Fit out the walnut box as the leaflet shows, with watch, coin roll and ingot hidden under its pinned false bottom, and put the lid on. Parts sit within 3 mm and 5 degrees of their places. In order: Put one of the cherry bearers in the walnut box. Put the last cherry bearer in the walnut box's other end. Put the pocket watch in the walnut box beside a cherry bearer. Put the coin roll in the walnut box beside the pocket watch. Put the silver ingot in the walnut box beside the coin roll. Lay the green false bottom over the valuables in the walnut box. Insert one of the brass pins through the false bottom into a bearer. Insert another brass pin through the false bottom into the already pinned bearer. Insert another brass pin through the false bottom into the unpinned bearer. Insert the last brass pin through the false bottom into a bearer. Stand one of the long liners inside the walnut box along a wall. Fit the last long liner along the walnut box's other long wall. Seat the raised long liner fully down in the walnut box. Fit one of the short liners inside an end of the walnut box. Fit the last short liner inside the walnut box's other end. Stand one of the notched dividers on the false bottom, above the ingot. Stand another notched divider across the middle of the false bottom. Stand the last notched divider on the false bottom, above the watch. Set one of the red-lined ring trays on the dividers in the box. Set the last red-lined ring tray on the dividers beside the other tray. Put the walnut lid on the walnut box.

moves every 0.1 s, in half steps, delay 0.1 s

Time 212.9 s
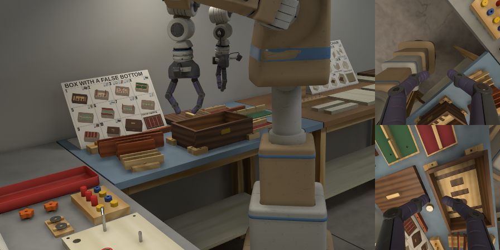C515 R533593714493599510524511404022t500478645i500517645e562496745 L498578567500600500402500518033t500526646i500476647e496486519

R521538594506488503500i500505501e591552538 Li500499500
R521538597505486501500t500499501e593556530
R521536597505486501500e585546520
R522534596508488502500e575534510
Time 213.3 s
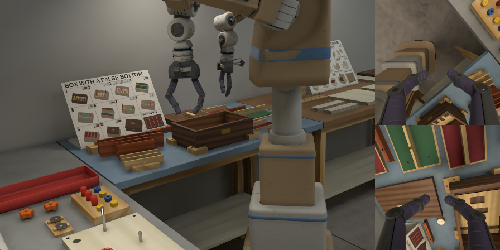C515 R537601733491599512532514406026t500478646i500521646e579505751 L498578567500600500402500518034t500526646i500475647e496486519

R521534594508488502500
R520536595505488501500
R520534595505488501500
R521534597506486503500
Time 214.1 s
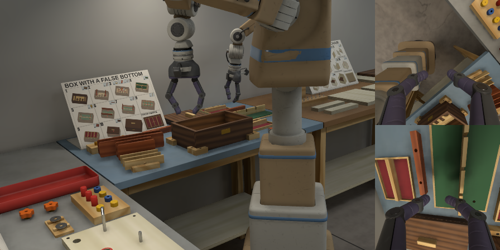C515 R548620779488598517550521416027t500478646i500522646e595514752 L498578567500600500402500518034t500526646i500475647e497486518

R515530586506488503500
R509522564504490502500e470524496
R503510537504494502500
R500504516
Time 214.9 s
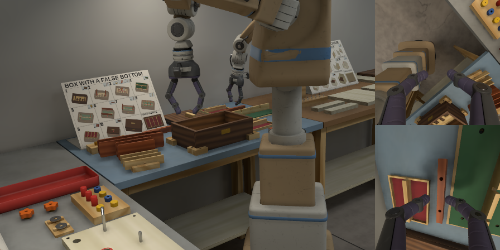C515 R551626794486597520556524421027t500478646i500522646e589518752 L498578567500600500402500518034t500526646i500475647e497486518

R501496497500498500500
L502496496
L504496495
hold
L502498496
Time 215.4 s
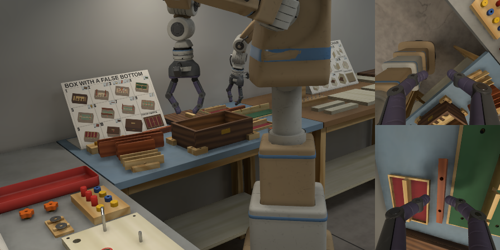C515 R551626794486597519556524421027t500478646i500522646e589518752 L498577567500600500402500518034t500526646i500475647e497486518

hold
hold
R499508494
R496518493
R494526494
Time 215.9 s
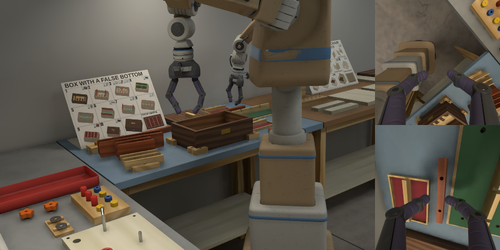C515 R550628794486597519556524421027t500478646i500522646e587519752 L498577567500600500402500518034t500526646i500475647e497486518

R497528495
R500524496
R502518496
R502508496
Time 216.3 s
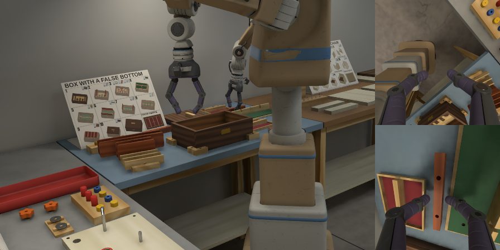C515 R549634793486597519556524421027t500478646i500522646e584523751 L498577567500600500402500518034t500526646i500475647e497486518

hold
R501496497
hold
Ri500502501
hold
R501494497
R501492497
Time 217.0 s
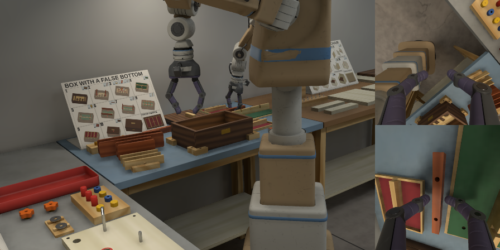C515 R549635793486597519556524421026t500478646i500521646e583524751 L498577567500600500402500518034t500526646i500475647e497486518

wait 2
R502496496i500499500
hold
Rt500505500i500494500
hold
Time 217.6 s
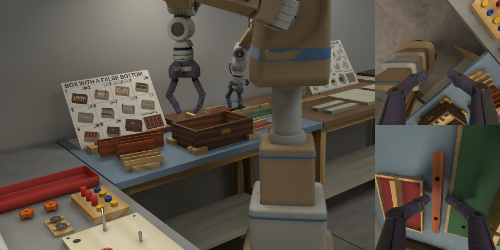C515 R549634793486597519556524421026t500478646i500521647e584523751 L498577567500600500402500518034t500526646i500475647e497486518

Rt500505500i500494500
Rt500505500i500494500
R501496497t500505500i500494500
Rt500502499i500496498
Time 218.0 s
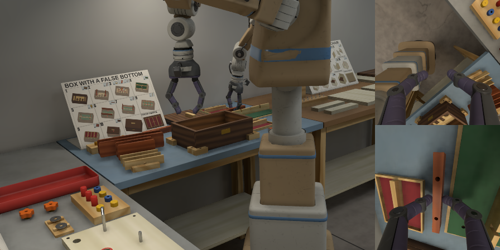C515 R549634793486597519556524421014t500484646i500515647e584523751 L498577567500600500402500518034t500526646i500475647e497486518

Rt500507497i500488495
Rt500513494i500480490
R501490497t500515493i500478489
R502476496t500515493i500477489
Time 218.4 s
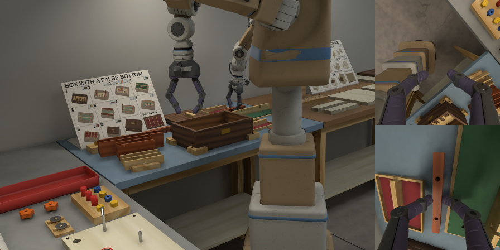C515 R549634793486597519556524421011t500486646i500513646e584523751 L498577567500600500402500518034t500526646i500475647e497486518

R500464484500508500500t500514494
R497456454499522498500
R491456424498534497500
R489460405497544495500
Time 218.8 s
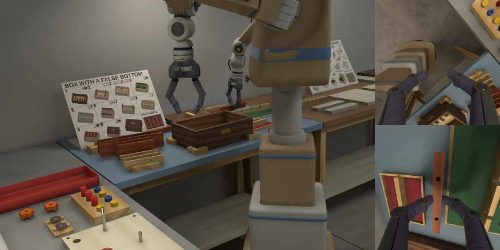C515 R549628789488597520550524417011t500486645i500513646e588518752 L498577567500600500402500518034t500526646i500475647e497486518

R488466399495548496500
R487468397498550497500
R486468395498552497500e455494498
R486468395500550496500
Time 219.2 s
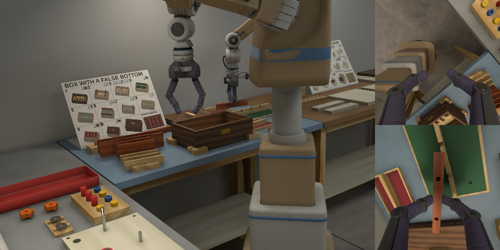C515 R546620765498598522515522403011t500486645i500513646e587515752 L498577567500600500402500518034t500526646i500475647e497486518

R487466392501550495500
R488470394501550495500
R488470394501550495500e406496477
R489468391504550495500e391482466
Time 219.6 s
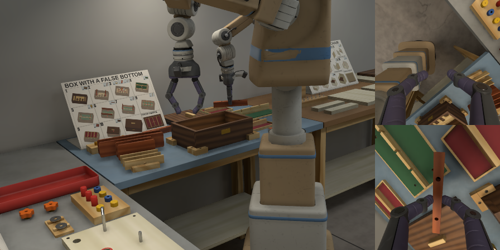C515 R543614745507597522483523404011t500486645i500513646e576515751 L498577567500600500402500518034t500526646i500475647e497486518

R488468394506550494500e380470451
R489468391508552493500e380464439
R491468395509550495500e388458426 Le500502500
R490466393510550494500e393452414
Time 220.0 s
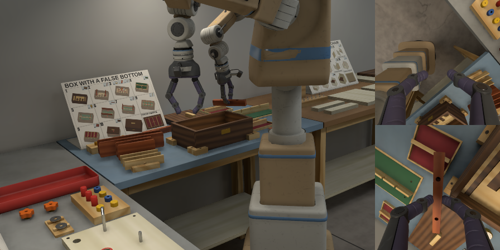C515 R540607723518596521450527418011t500486645i500513646e552510741 L498577567500600500402500518034t500526646i500475647e497486518

R489476400510548494500e414474418
R491502408509544495500e431504424
R494524430505532497500e454528443
R499534462503518498500e475536464
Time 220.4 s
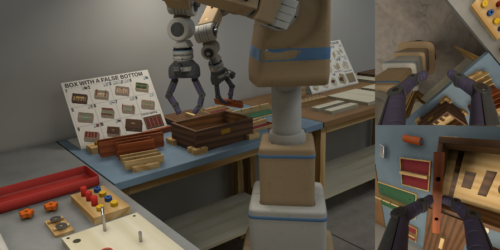C515 R537604702528594521426535442011t500486645i500513646e533505724 L498577566500600500402500518034t500526646i500475647e497486518

R503530489e489528485
hold
R503502501
hold
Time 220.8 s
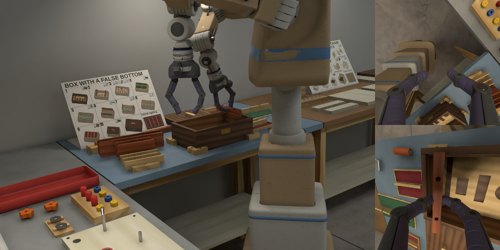C515 R537610697531593521423537449011t500486645i500513646e530510719 L498577567500600500402500518034t500526646i500475647e497486518

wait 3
R503498501
hold
hold
R504504500498500504500
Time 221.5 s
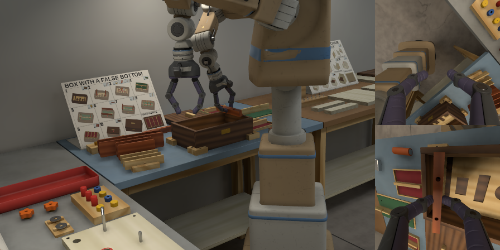C515 R537610697530593520423537448011t500486645i500513646e530510720 L498577567500600500402500518034t500526646i500475647e497486518

R505510501497498506500
R505516501
R503522501
R502532499
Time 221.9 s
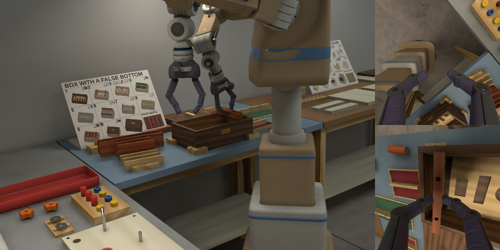C515 R537614697528594519422534447011t500486645i500513646e531513720 L498577567500600500402500518034t500526646i500475647e497486518

R501544497
R502548499
R502546499
R503538501
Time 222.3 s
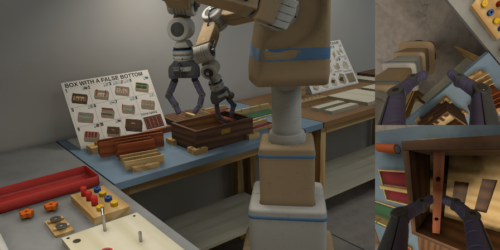C515 R537625697528594519422534447011t500486645i500513646e530521718 L498577567500600500402500518034t500526646i500475647e497486518

R504528502
R505518501e505520501
R503510501e506518503
R500504500
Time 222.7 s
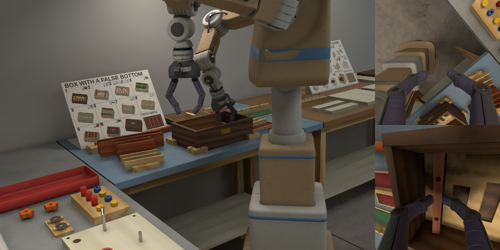C515 R537630697528594519422534447011t500486645i500513646e531526718 L498577567500600500402500518034t500526646i500475647e497486518

R498502497
R501506497
R504506500
R503504501
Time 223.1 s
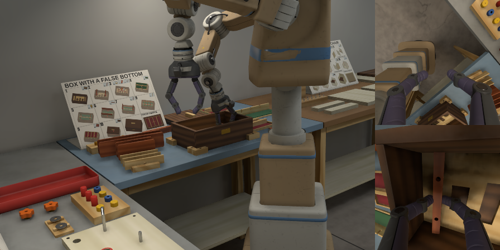C515 R537631697528594519422534447010t500486645i500513646e531526717 L498577567500600500402500518034t500526646i500475647e497486518

R502500499
hold
hold
R503498501
hold
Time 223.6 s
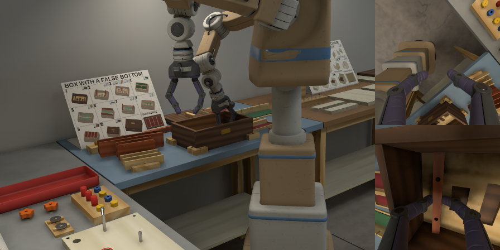C515 R537631697528594519422534447010t500486645i500513646e531527717 L498577567500600500402500518034t500526646i500475647e497486518

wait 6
Rt500510496i500484493
Rt500503499i500495498
Rt500499500i500501500
Rt500497500i500503500
Rt500495500i500506500
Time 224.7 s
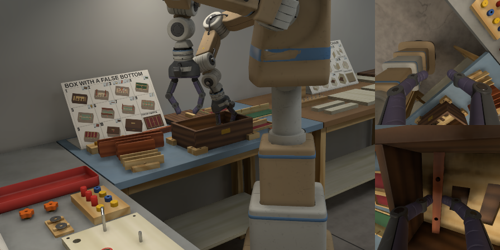C515 R537631697528594519422534447014t500484646i500515647e531527717 L498577567500600500402500518034t500526646i500475647e497486518

Rt500494500i500506500
Rt500496500i500504500
hold
R502494499i500502500
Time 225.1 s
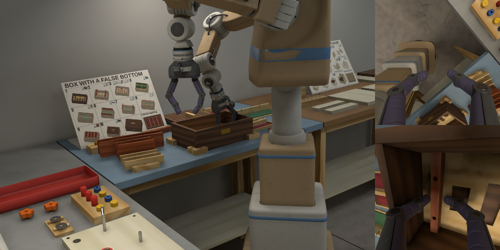C515 R537631697528594519422534447024t500478646i500519646e531527717 L498577567500600500402500518034t500526646i500475647e497486518

R502486499t500501500
R500476500
R502460499
R500442500500498500500
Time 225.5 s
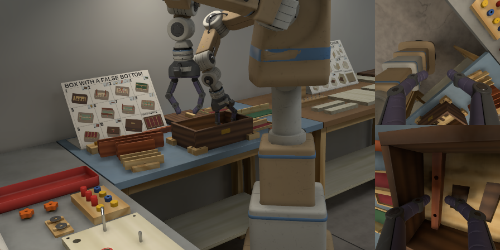C515 R537629697527594519422534447025t500479646i500521646e531525718 L498577567500600500402500518034t500526646i500475647e497486518

R486424508496488500500
R468418521494472501500
R445446533489452501500
R425474543488438502500e505462509
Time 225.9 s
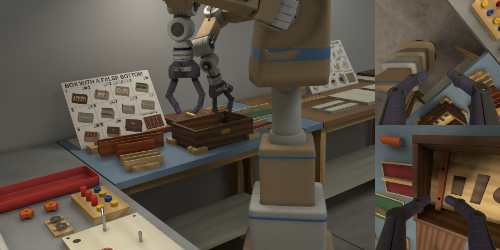C515 R531612700523595519431530434025t500479646i500521646e533512724 L498577567500600500402500518034t500526646i500475647e497486518

R421490547489432504500e504472502
R417492548490428506500
R418494547491430505500e505492509
R421500547496432505500e506508506 Le500502500
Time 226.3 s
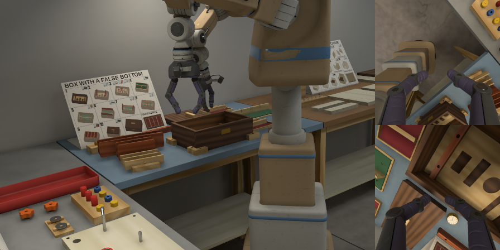C515 R515611709512597519466522409025t500479646i500521646e534507725 L498577567500600500402500518034t500526646i500475647e497485518

R430518542499438505500e503528505 Le500500500
R444538532499450505500e503544501
R472542516500472504500e501546497
R494536506
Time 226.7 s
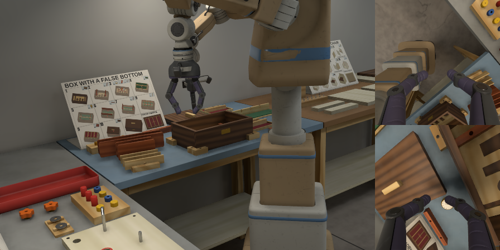C515 R499616719500598519511519402025t500479646i500521646e535514726 L498577567500600500402500518034t500526646i500475647e497485518

R502520499
hold
hold
hold
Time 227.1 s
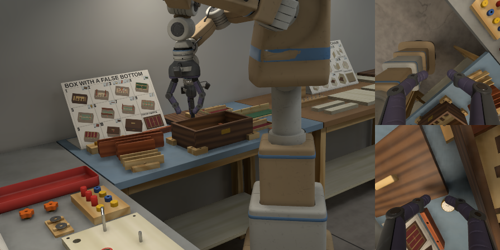C515 R498620719499598520513519403025t500479646i500521646e535516726 L498577567500600500402500518034t500526646i500475647e497485518

hold
hold
R504498500
hold
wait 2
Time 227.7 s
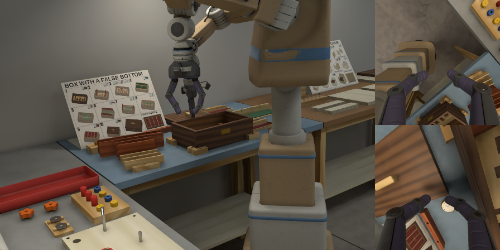C515 R499620719499598520513520403025t500479646i500521646e535517726 L498577567500600500402500518034t500526646i500475647e497485518

B503503498
B510511494
B518521489
B526530484
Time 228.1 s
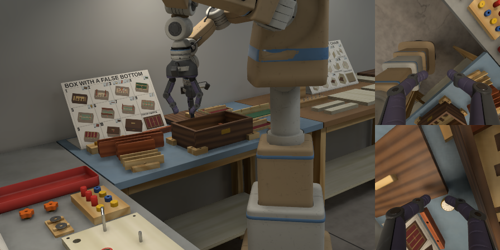C515 R497620718499598519511519403025t500479646i500521646e534517724 L495577566499600499402500519034t500526646i500475647e494485517

B532536481
B536539479
R504496500 B535538479
B532535481
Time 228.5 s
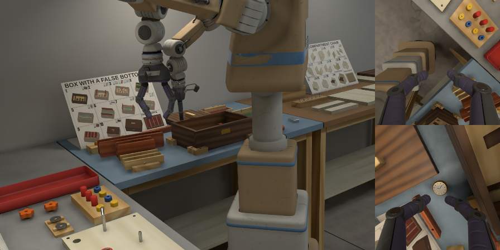C515 R484620709501598520505520402025t500479646i500521646e521517713 L471578557500600500403500525034t500526646i500475647e467485509

B525528485
B516518490
R508498502498500501500 B507508496
hold
